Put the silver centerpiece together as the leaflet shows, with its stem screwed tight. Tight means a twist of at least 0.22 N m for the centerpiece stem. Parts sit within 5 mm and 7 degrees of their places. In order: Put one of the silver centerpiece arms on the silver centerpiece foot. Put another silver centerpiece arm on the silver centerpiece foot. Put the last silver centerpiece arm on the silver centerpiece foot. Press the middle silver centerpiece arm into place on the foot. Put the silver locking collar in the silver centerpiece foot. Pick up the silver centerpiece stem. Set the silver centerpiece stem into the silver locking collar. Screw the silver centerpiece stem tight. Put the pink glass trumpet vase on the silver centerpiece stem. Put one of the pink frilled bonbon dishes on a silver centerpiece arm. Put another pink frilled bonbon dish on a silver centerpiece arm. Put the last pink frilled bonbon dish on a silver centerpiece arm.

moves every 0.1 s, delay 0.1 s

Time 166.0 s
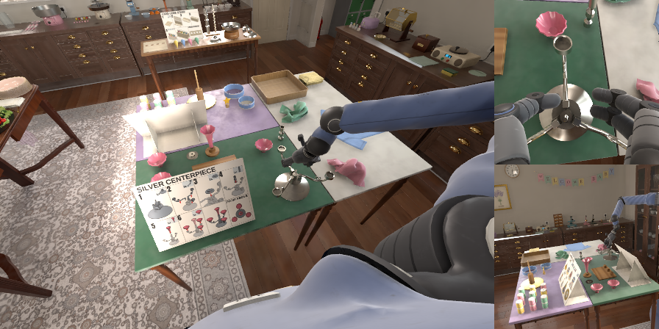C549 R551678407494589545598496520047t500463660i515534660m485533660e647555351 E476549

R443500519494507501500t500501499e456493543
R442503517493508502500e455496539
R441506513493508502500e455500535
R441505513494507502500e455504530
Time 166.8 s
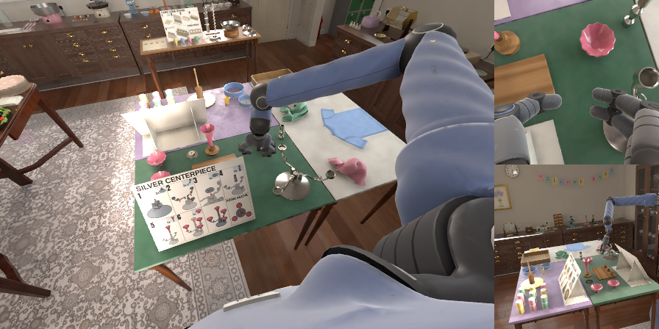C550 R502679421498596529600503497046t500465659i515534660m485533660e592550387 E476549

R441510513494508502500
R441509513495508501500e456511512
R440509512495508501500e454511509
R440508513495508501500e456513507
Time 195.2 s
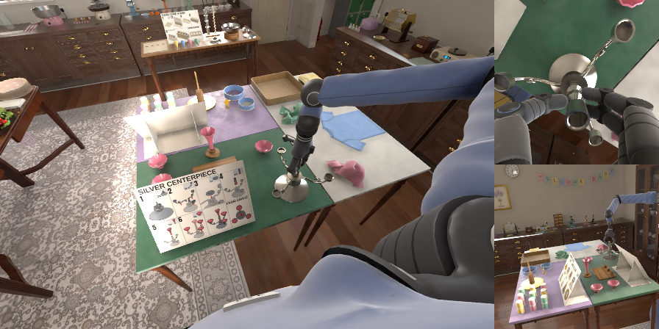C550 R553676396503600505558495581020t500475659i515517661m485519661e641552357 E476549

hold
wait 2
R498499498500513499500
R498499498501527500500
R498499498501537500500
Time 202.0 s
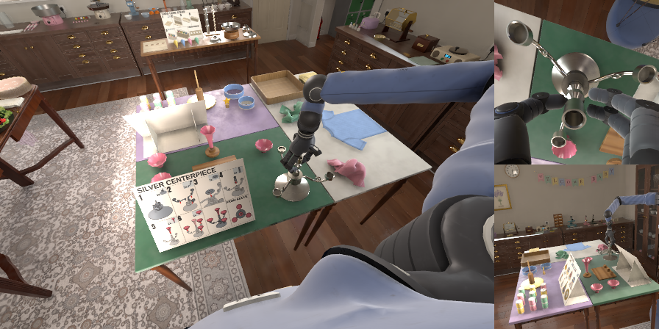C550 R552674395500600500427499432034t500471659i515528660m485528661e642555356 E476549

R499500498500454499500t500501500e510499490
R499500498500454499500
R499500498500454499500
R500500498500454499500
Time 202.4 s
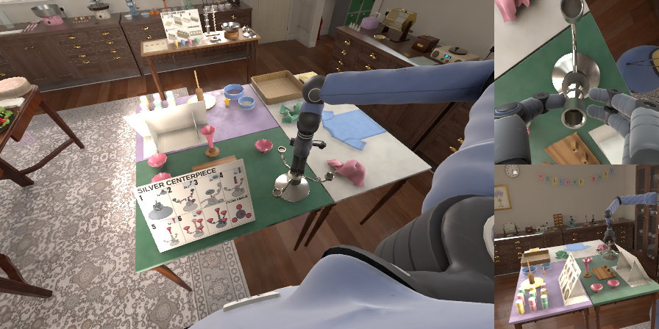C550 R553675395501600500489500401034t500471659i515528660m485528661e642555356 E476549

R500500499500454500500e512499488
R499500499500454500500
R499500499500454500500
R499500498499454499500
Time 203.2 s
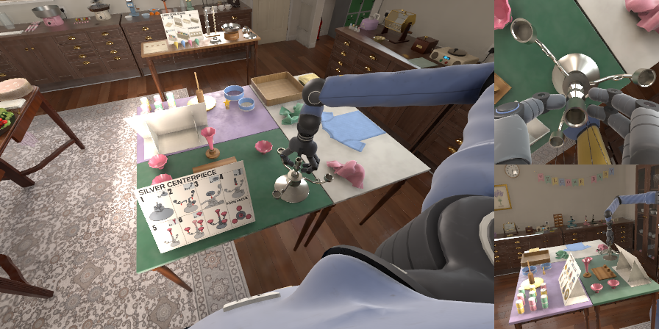C550 R553678395501600500597499475034t500471659i515528660m485528661e642556356 E476549

R498499500500454500500e511499490
R498500500500454499500
R498499500500454499500
R498499499499457500500e510499490
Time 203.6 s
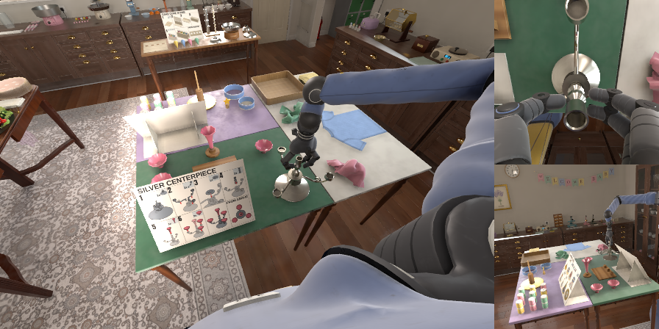C550 R553675396501600501590499545034t500471659i515528660m485528661e642553356 E476549

R498500499499464500500
R498500499500475500500
R499501498500488499500
hold
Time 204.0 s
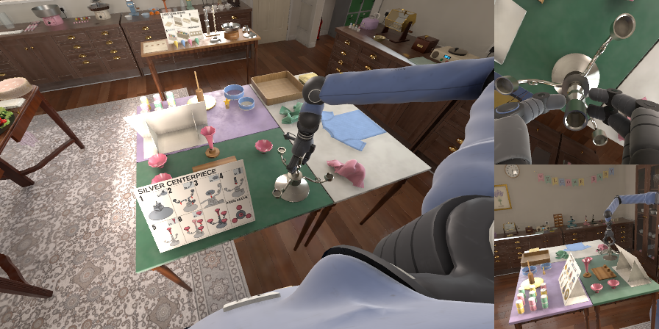C550 R553676396500600500559499581034t500471659i515528660m485528661e641553357 E476549

hold
Rt500504500i500495500m500494500
hold
Rt500499500i500495500
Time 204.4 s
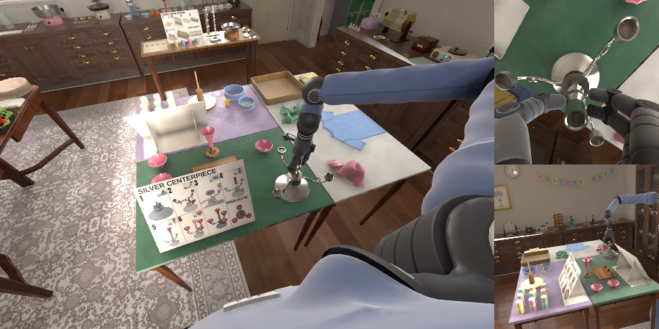C550 R553676396501600500559499581029t500473659i515525660m485524661e641553357 E476549

Ri500495500m500494500
Ri500495500m500494500
Ri500495500
Ri500495500m500494500
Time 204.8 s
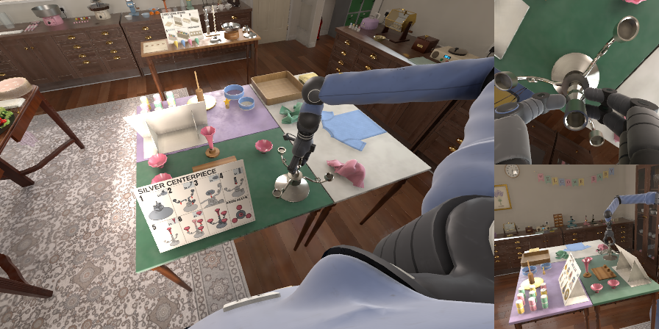C550 R553676396501600500559499581025t500471659i515519660m485519661e641553357 E476549

Ri500495500m500500499
Ri500495500
Rt500505499i500498499m500496498
Rt500512496i500493496m500490496
Rt500519491i500487492m500485493
R498500498t500520490i500485491m500483492
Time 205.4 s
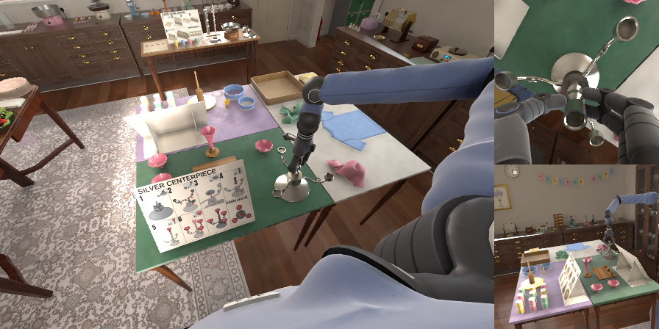C550 R553676396501600500559499581021t500474659i515517661m485518660e641553357 E476549

Ri500483490m500482491
R498500498500506501500
R498500498500517501500t500516492i500485492m500483492
R499500498500529500500i500486492m500484492
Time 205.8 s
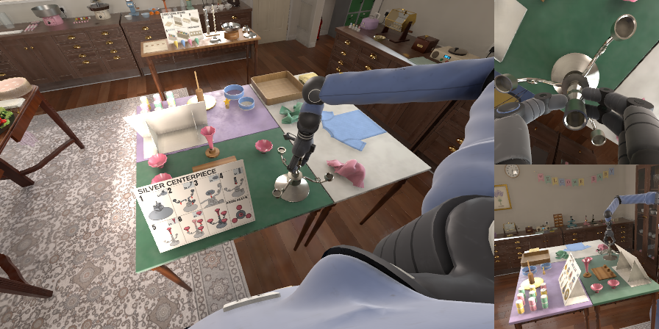C550 R553676396501600501568499573021t500474659i515517661m485518661e641553356 E476549

R499500498500539500500t500517491i500484491m500483492
R499501497500545501500t500519490i500483490m500481491e512503488
R499501497500547501500
R498500497500547501500
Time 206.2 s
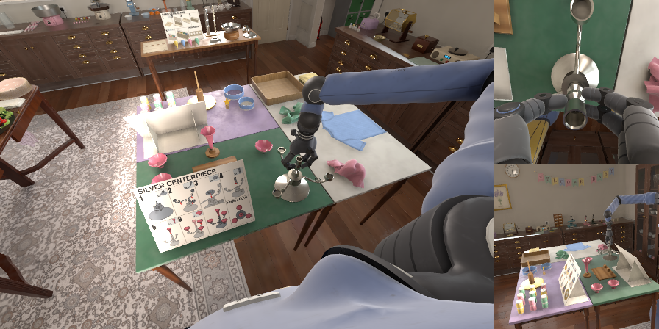C550 R554676396501600500599499517020t500474659i515517661m485518661e642554356 E476549

R498501497500547501500
R498501497500547501500e512503488
R498501497501546500500
R498501498501546500500
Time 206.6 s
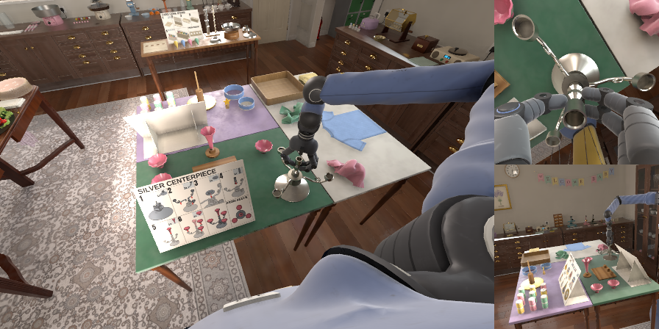C550 R553676395501600500585499448020t500474659i515517661m485518661e642554356 E476549

R498501498500547501500
R498501498501547501500e512503487
R497501498501547500500
R497501498501547500500
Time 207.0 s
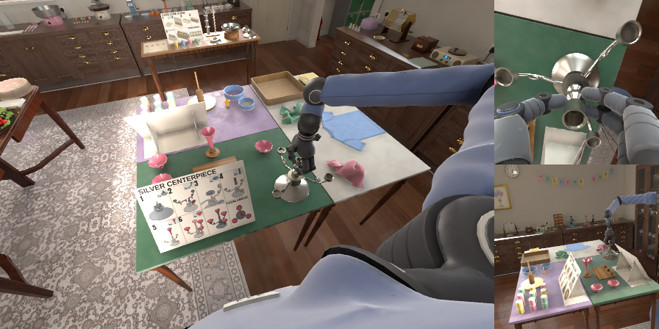C550 R553678395500600499529499404020t500474659i515517661m485518661e642557356 E476549

R497501498501547501500
R497501499501547501500e512503488
R498501499501547500500
R497501499500546500500
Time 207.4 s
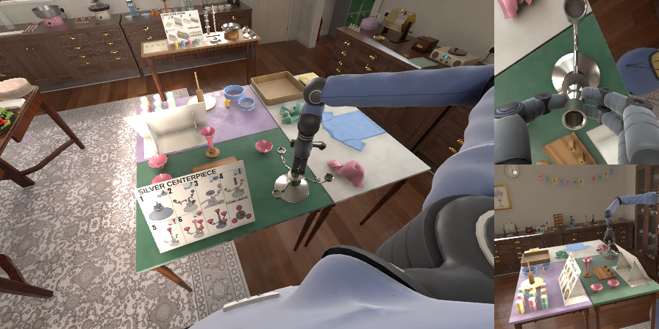C550 R553675395500600500459500409020t500474659i515516661m485518661e643556355 E476549

R498501499500547500500e510501489
R498501499501547500500
R498501499501547500500
R498501499500546500500
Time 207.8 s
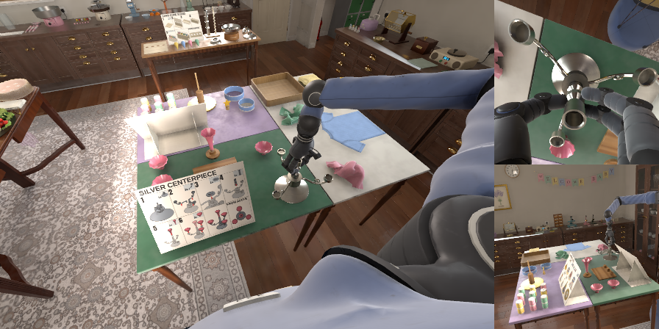C550 R552678395499600500409500459020t500474659i515516661m485518661e643560355 E476549

R498501499500547500500e508501492
R498501499500547500500
R499501499500547500500
R499501499500547500500
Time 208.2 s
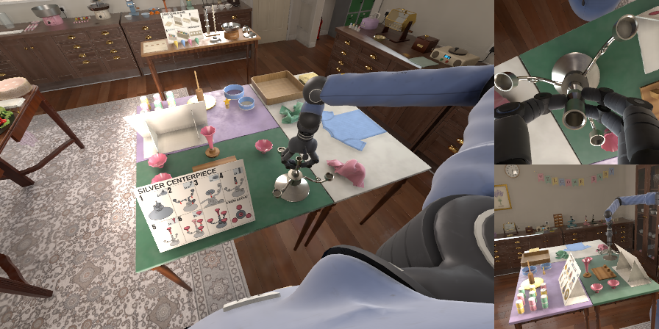C550 R552676395499600501404499529020t500474659i515517661m485518661e643558355 E476549

R499501499500547500500e510501490
R499501499500546500500
R499501499500546500500
R499501498500547500500
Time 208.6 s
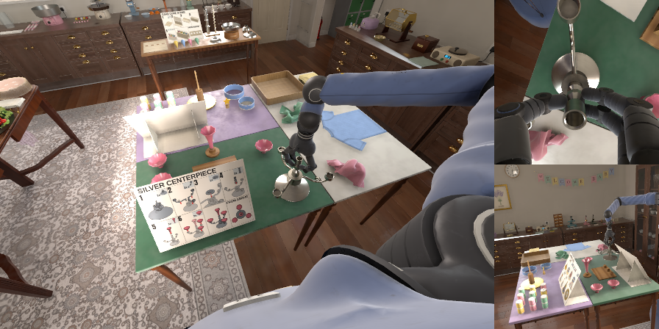C550 R552675396500600501447499585020t500474659i515517662m485518661e643558355 E476549

R499501498500547500500m500481489e510501489
R499501498500543500500
R499501498500535500500
R499501498500524501500
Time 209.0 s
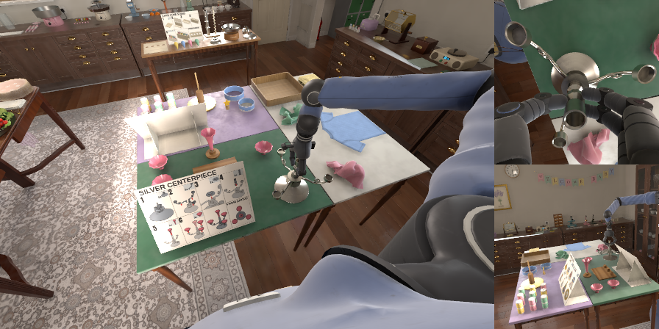C550 R553678396501600501509499600020t500474659i515517662m485518661e642561355 E476549

R499501498500512501500
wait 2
Rt500516492i500487492m500484491
Rt500506497i500495497m500494497
Rt500499500i500501500m500501500
Rt500498500i500502500m500502500
R498501498t500496500i500504500m500503500
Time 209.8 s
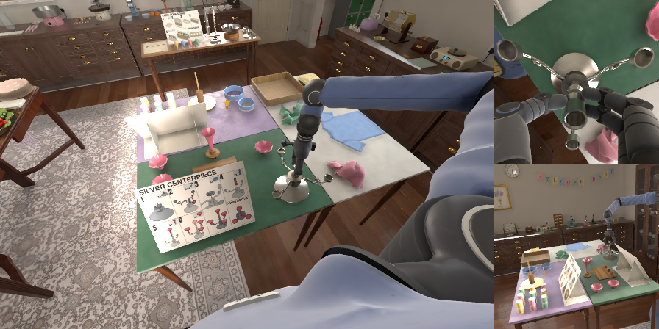C550 R553678396500600501520499598022t500473659i515518662m485519661e643561355 E476549

Rt500496500i500505500m500505500
Rt500493501i500511499m500511499
Rt500497500i500508499m500508499
R499500498500498499500t500501500m500505499
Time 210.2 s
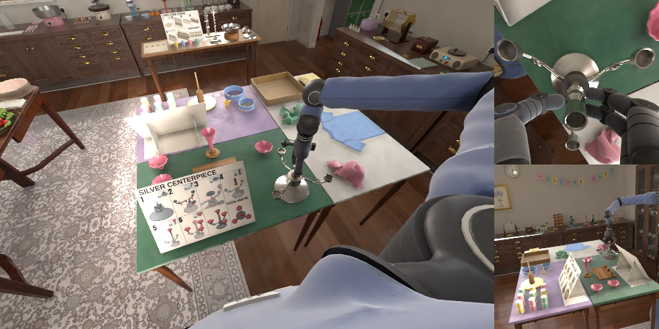C550 R553678396500600501519499598037t500467659i515526661m485527661e643561355 E476549

R499500498500489499500t500504499
R498500498500477500500
R498500498499466500500m500499500
R498500498499457500500
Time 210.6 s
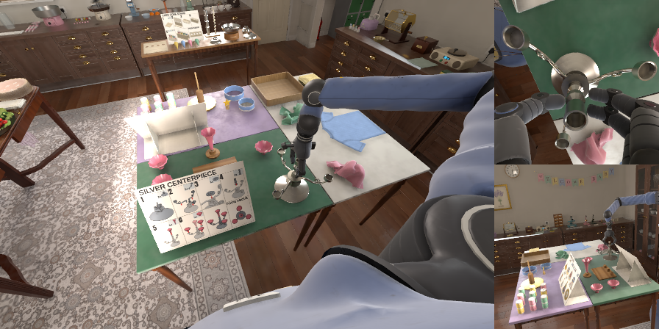C550 R553678396500600501487500599034t500471658i515528661m485528660e643561355 E476549

R498500498500454500500e509498490
R498500498500453500500
R498500498500453500500
R498500497500454499500
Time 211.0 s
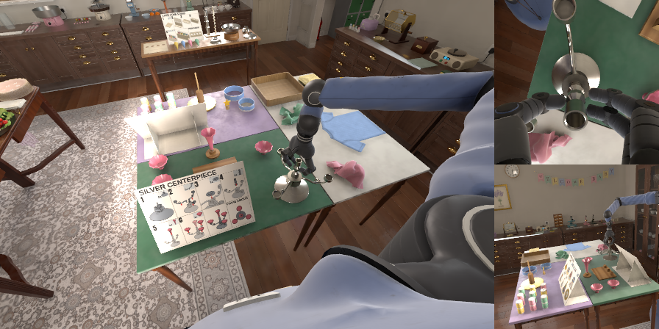C550 R552678395500600500424499566034t500471658i515528661m485527660e643561355 E476549

R498500497500453499500e509497491
R498500498499453499500
R498499498499454500500
R498500497500453500500
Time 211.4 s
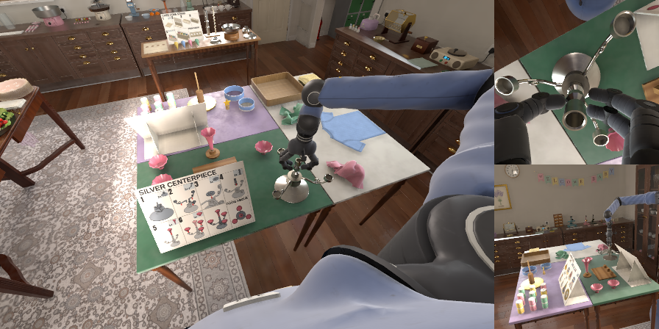C550 R552678395500600500400500500034t500471658i515528661m485527660e642560355 E476549

R499500497500453500500e511497489
R499501498500454499500
R499500499500453499500
R499500497499453499500
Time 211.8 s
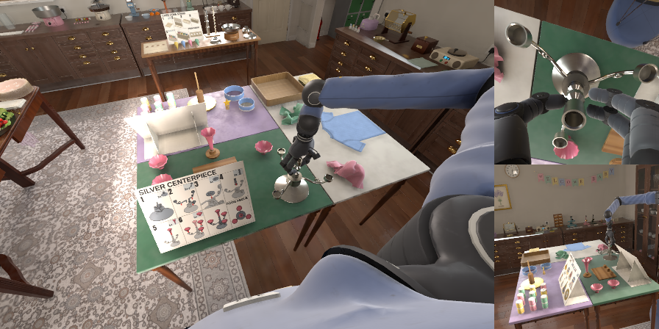C550 R553678395500600500425500433034t500471658i515528661m485527660e642559355 E476549

R499500497500453500500
R499500498500454500500e511497489
R500500498500454500500
R499500499500453500500
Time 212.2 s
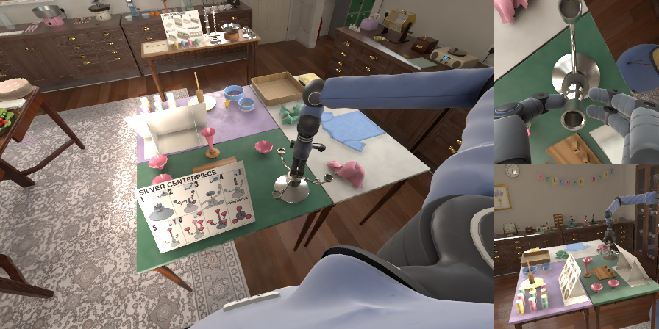C550 R553678395500600500488500401034t500471658i515528661m485527660e643558355 E476549

R499500498500453499500
R500500498500453499500
R500500499500453500500e510498489
R499500499499454500500
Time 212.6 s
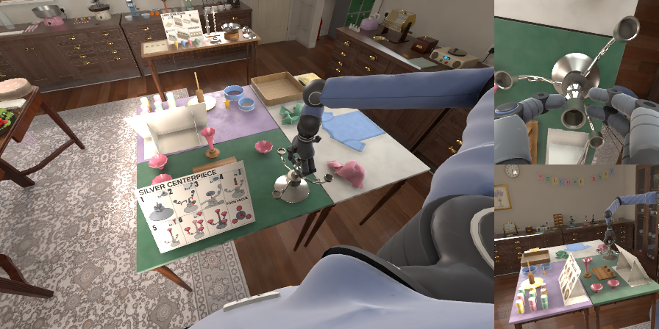C550 R553678395500600500557500418034t500471658i515528661m485527660e643558355 E476549

R499500499500453500500
R499501499500453500500
R499500499500453499500e511497490
R499500500500454499500
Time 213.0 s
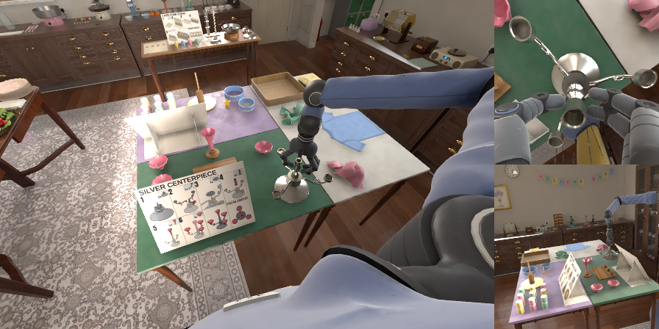C550 R553678395500600500597500476034t500471658i515528661m485527660e642557355 E476549

R498500500500453500500
R498500499499453500500
R499500499500454500500
R498500499500455500500e510497490
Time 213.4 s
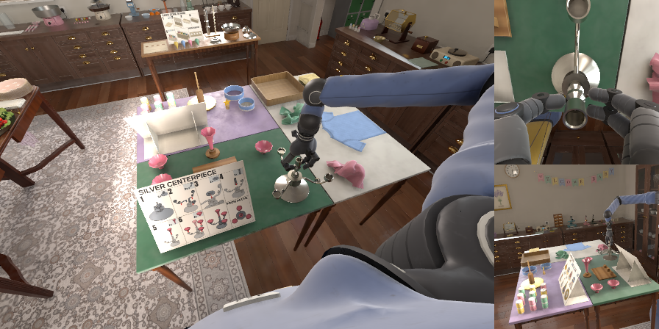C550 R554678395500600500589500546034t500471658i515528661m485527660e643557355 E476549

R498500499500460499500
R498500499500469499500
R498500499500483500500
R498500499500494500500
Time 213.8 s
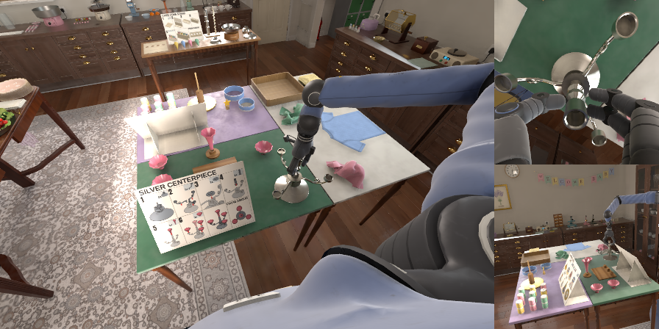C550 R553678396500600500558500581034t500471658i515528661m485527660e642556356 E476549

hold
hold
Rt500503500i500496499m500497500
Rt500504500i500494499m500495500
Rt500504500m500495500
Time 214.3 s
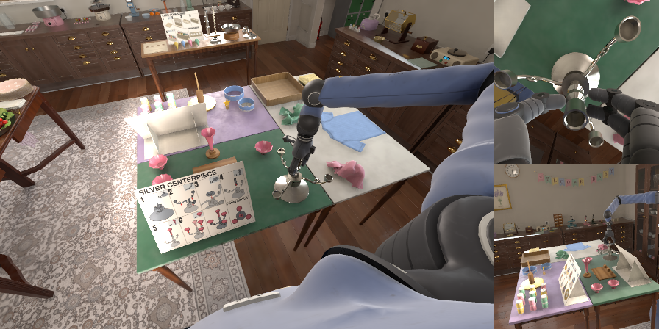C550 R553679396501600500557500582030t500472659i515525660m485525660e642556356 E476549

Rt500498500i500495500m500495500
Rt500498500i500495500m500495500
R499500499i500495500m500495500
Ri500495500m500495500
Ri500495500m500495500
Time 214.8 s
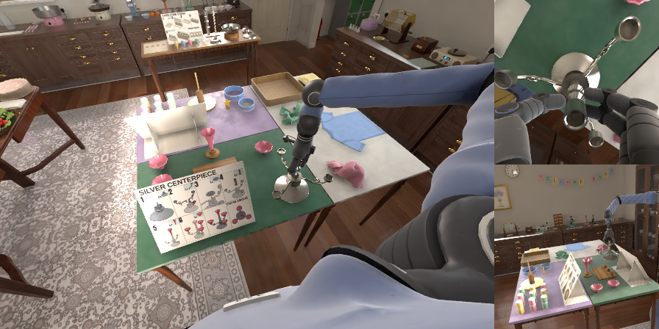C550 R553679396501600500557500582024t500471659i515518660m485518660e642556356 E476549

Rt500503500i500499500m500499500
Rt500509497i500496497m500496497
Rt500516493i500491494m500491494
Rt500520490i500485492m500485492
Ri500485492m500485492
Rt500519490i500483491m500483491
R499500498500501500500
R499500498499511501500
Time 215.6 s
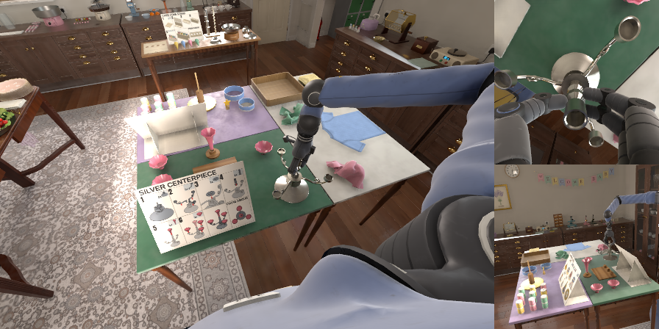C550 R553678396501600500557499582021t500474658i515518660m485518660e642556356 E476549

R499499498499523501500
R499500498500534500500
R499500498500543500500
R499500498500546500500e511502489
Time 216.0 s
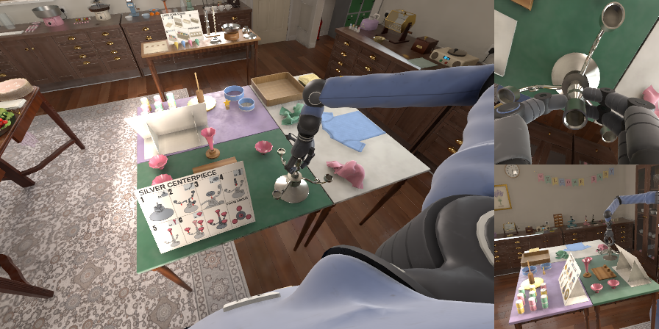C550 R553678395500600500585500552021t500474659i515518660m485518660e642557356 E476549

R499500498500547500500
R499500498500547500500
R499500498500547501500e513501487
R499500498500547501500
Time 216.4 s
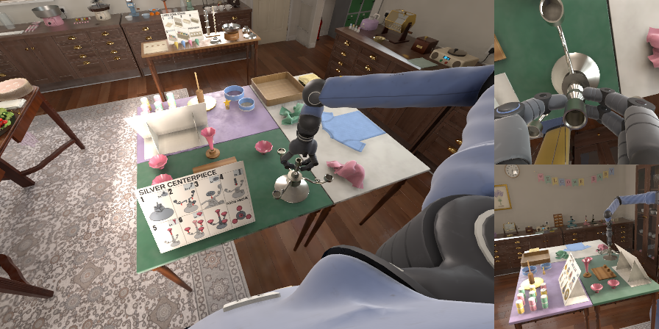C550 R554678395501600500599499483021t500474659i515518660m485518660e642557355 E476549

R499500498500547500500
R498500498500547500500
R498500498500547500500
R499500498500547500500e512501488
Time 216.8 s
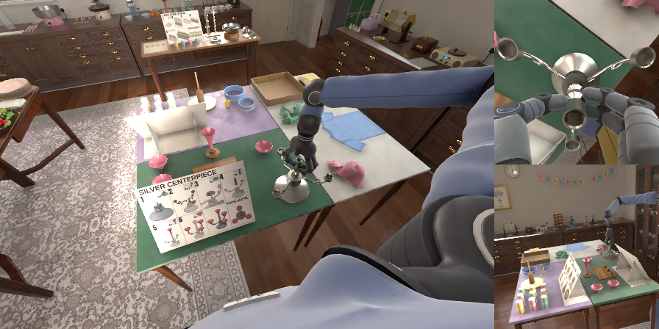C550 R553678395500600499563499422021t500474659i515518660m485518660e642558355 E476549

R499500498501547500500
R499500498501547500500
R499500498500547501500e511501488
R499500498500547501500
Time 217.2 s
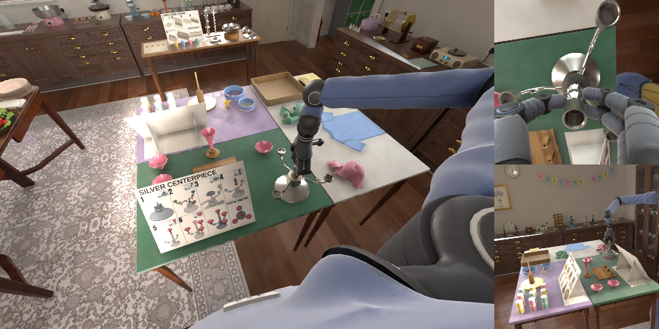C550 R553678395500600499496499400021t500474659i515518660m485518660e643559355 E476549

R499500498501547500500
R499500498501547500500
R499500498500546500500
R499500498500547500500e511500489
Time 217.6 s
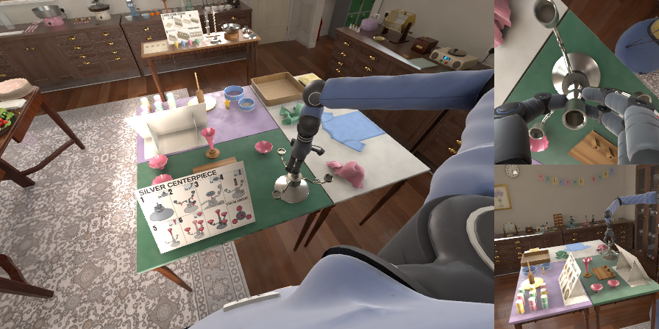C550 R553679395499600500430499428021t500474659i515518660m485518661e643560355 E476549

R499500498500547500500
R499500498500547500500
R499500498500547499500
R499500498500546499500e509500491
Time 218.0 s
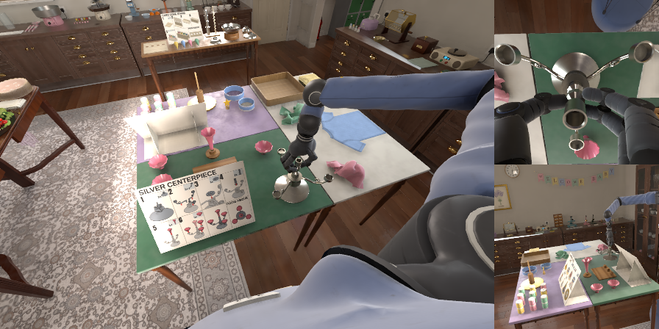C550 R552678395499600500400499492021t500474659i515518661m485518661e643561355 E476549

R499500498500546500500
R499500498500547500500
R500500498500547500500
R499500498500547500500e511500489
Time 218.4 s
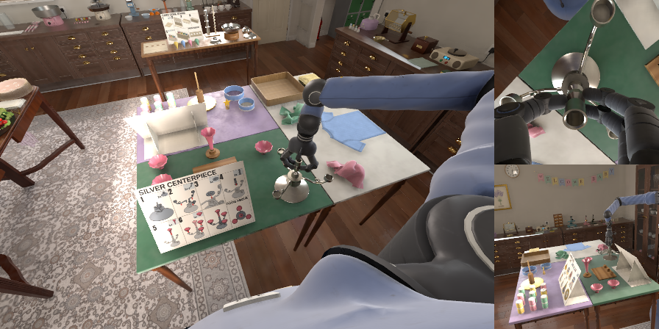C550 R553678396499600500420499560021t500474659i515518661m485518661e643561354 E476549

R499500498500547499500
R499500498500546499500
R499500498500546500500
R499500498500540500500
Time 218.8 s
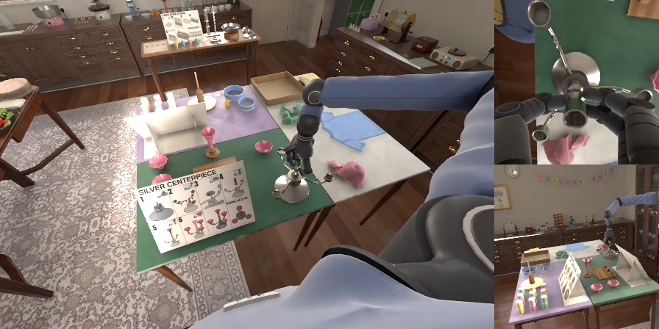C550 R553678396500600501479499598021t500474659i515518661m485518661e643561354 E476549

R499500498499531500500e510498490
R499500498499518500500
hold
hold
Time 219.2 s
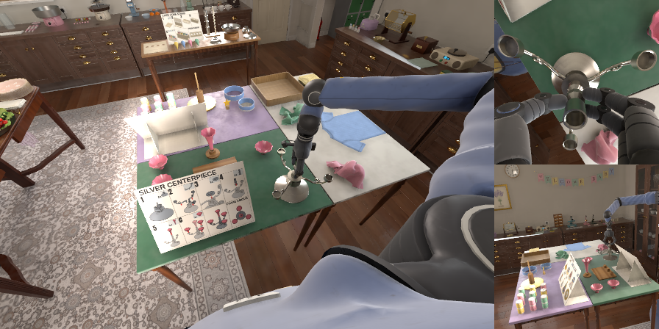C550 R553679396500600500518500598021t500474659i515518661m485518661e643561355 E476549

R499500498500500500500t500515493i500486493m500486493
Rt500506498i500494498m500494498
Rt500499500i500501500m500501500
Rt500498500i500502500m500502500
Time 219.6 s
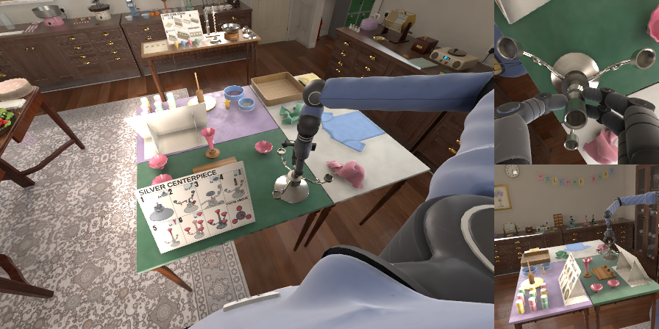C550 R553678396500600500517500598022t500473659i515519661m485518661e643561355 E476549

Rt500497500i500504500m500504500
Rt500496500i500505500m500505500
Rt500494499i500509499m500509499
R498500498t500496499i500506499m500507499
Rt500501500
